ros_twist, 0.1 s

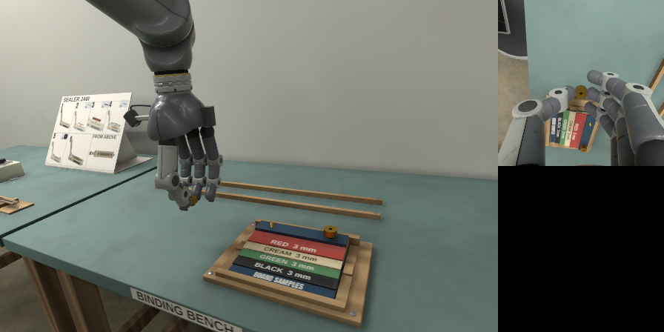R 469 -195 104, 0 0 -100, 100 5 0, 17, tips 0 -21 176, 30 18 178, 0 19 178, -30 18 178. Base. Camera 76 -487 302, 87 38 -31, 37 -92 -8

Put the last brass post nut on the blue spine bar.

twist: {linear: {x: 0.061, y: -0.219, z: -0.001}, angular: {x: 0.03, y: 0.03, z: 1.41}}
gripper: {position: 0.002}
thumb: {thumb_x: 0.000, thumb_y: 0.000, thumb_z: 0.000}
index: {index_x: 0.000, index_y: 0.000, index_z: 0.000}
middle: {middle_x: 0.000, middle_y: 0.000, middle_z: 0.000}
ring: {ring_x: 0.000, ring_y: 0.000, ring_z: 0.000}
cmd_vel: {linear: {x: 0.000, y: 0.000}, angular: {z: 0.00}}
